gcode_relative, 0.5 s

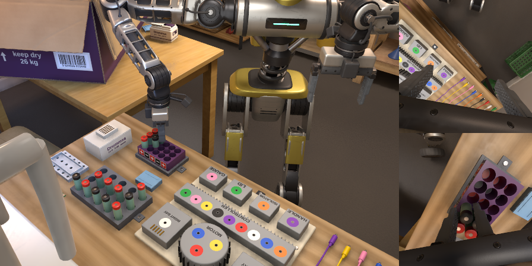R 259 -361 72, 0 0 -100, 98 18 0, 28. L 392 99 322, 0 0 -100, 0 100 0, 110. Base. Camera 1165 -178 797, -79 -5 -62, -8 100 1

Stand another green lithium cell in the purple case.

T1 G91 G1 X46.1 Y-7.4 Z45.1 A0.0 B-0.1 C-8.8 S30.9
